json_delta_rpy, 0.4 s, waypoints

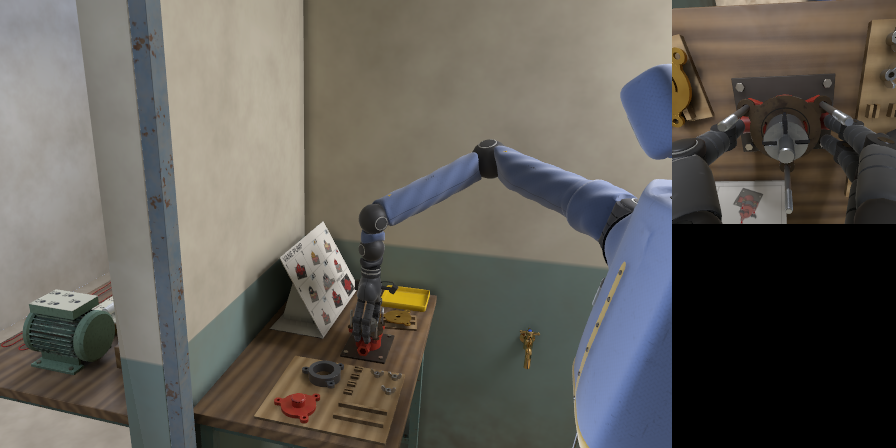R 739 -388 70, 0 1 -100, 1 100 1, 104, tips 0 -64 177, 15 62 178, -15 62 178. Base. Camera 295 1045 882, 35 -89 -30, -93 -37 1

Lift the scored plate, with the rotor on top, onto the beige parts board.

{"arm": {"position": {"x": 0.1, "y": 0.0, "z": 0.6}, "rotation": {"roll": 0.1, "pitch": -0.1, "yaw": 0.0}, "grip": 0.52, "thumb": {"thumb_x": 0.0, "thumb_y": 14.0, "thumb_z": 0.0}, "index": {"index_x": 0.0, "index_y": -11.2, "index_z": 0.0}, "middle": {"middle_x": 0.0, "middle_y": -12.3, "middle_z": 0.0}}, "base": {"forward": 0.0, "left": 0.1, "turn_left": 0.0}}
